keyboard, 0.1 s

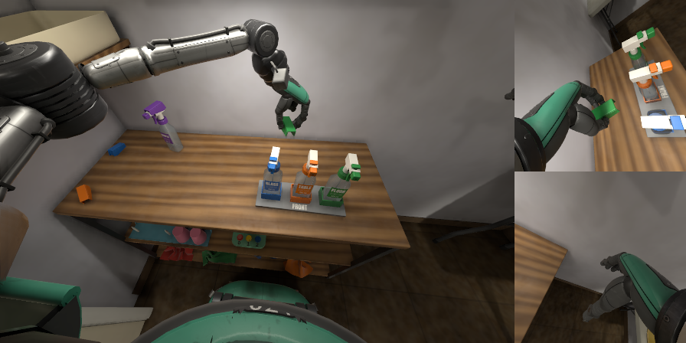R 543 193 306, 0 100 0, 28 0 96, 96, tips 15 -12 123, 21 106 124, 4 106 125, -13 107 122, -28 104 102. L 82 301 409, -12 99 4, -97 -11 -22, 21, tips 15 -30 124, 24 -65 126, 6 -66 125, -10 -43 56, -22 -42 51. Base. Camera 544, -1 78 62, 100 1 0

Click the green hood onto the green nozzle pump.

L> d24 r10 s13 e4 l2 x14
